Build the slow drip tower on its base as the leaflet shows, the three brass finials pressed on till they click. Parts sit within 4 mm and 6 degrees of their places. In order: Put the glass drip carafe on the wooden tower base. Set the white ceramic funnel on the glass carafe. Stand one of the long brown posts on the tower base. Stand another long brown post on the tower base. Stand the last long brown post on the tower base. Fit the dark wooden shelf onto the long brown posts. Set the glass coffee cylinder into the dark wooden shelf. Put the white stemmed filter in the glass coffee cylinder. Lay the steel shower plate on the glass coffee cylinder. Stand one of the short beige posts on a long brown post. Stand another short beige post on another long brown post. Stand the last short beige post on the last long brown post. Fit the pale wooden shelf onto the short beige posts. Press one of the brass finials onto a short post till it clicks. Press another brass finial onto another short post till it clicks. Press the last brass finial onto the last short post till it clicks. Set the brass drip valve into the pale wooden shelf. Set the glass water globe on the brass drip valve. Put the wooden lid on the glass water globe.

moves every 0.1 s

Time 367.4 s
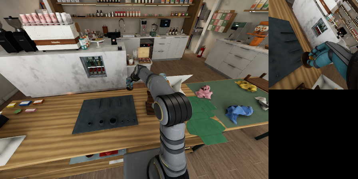C541 R494609387500600500447500585010t513527604i521551605m506550605e525554290 E491541

R560457510500507500500
R560458510500508500500
R560459510499508500500
R560460510499508500500
R561461510500507500500
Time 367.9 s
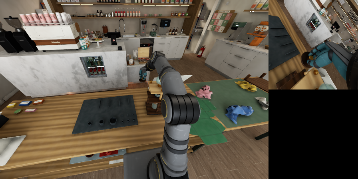C541 R518592390499600500457500590010t513527604i521551605m506550605e530553290 E491541

R562462510500507500500
R563464511500506500500
R564468511500506499500t503512496i498492497
R563474510500506499500
R556486509500505500500
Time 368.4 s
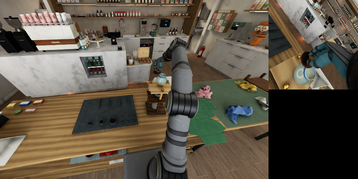C541 R544579394500600500465500594010t514527604i520551605m506550605e537558298 E491541

R545497507500504500500
R530507505500503500500
R516511503
R507509501
hold
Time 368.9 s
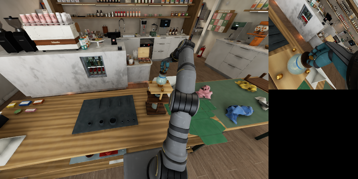C541 R554581395499600500468500595010t514527604i520551605m505550605e542561302 E491541

hold
Rt500512496m500496498
hold
hold
hold
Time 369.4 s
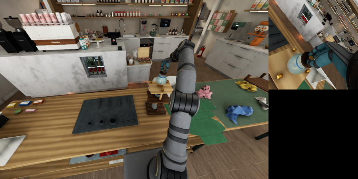C541 R555581395500600500468500595011t513527604i520551605m506550605e542561302 E491541

hold
R499500500
hold
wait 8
R500501499
R500502498501500500500
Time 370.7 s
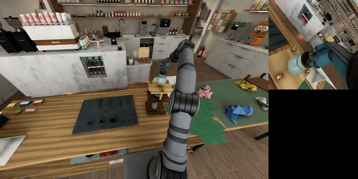C541 R554582395500600500468500595011t513527604i520551605m506550605e542561302 E491541

R500503497502500500500
R500504497
R500505498
R500506499
R500506500
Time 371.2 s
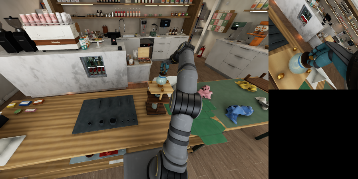C541 R554583394500600501468498595011t513527604i520551605m506550605e541559299 E491541

R500506500
R500505500
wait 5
R500501501
hold
hold
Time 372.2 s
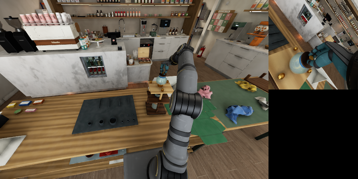C541 R554585394500600502468498595012t513526604i520551605m506550605e540558298 E491541

Rt501506498i499496499m500498499
Rt500501500i500501500m500500501
Rt500499500m500501500
Rt500499500i500502500m500502500
Rt500498500i500502500m500502500
Rt500498500i500503500m500503500
Rt500493500i500507500m500507500
Rt500491500m500507500
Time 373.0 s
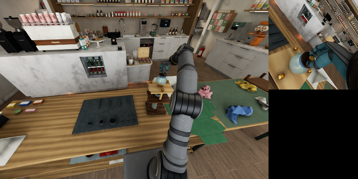C541 R554585394500600501468498595023t513521604i521557605m506557605e540558298 E491541

Rt500491500
Rt500494500
Rt500499500
Rt500502500
Rt500504500
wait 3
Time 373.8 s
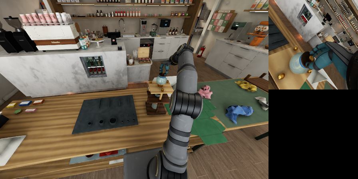C541 R554585394500600501468498595029t513518604i521560605m506560605e540558298 E491541

R500491500t500497500i499504500m500504500
R502483499t500492500i499508500m500508500
R509475493
R519474484
R531479472
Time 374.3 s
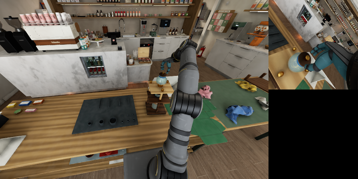C541 R556579392500600501468499595044t513511604i520567605m506567605e542559299 E491541

R541487463
R546496459
R546501459
R539504465
R532505472
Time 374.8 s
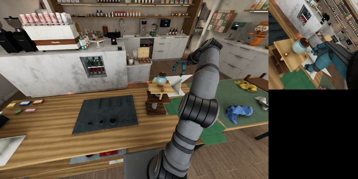C541 R573576376499600502468498595045t513511604i520568605m506568605e545554289 E491541

R523505481
R515503487
R508502493
hold
hold
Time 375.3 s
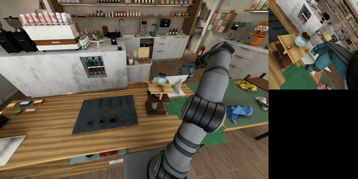C541 R580578370500600502468498595045t513511604i520568605m506568605e545553286 E491541

hold
hold
hold
hold
hold
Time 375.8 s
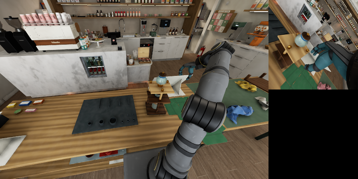C541 R580578370500600502468498595045t513511604i520568605m506568605e545553286 E491541

hold
hold
hold
hold
hold
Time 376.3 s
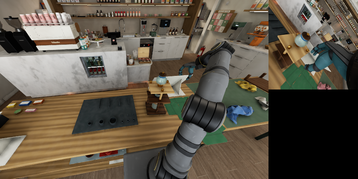C541 R580578370500600502468498595045t513511604i520568605m506568605e545553286 E491541

done
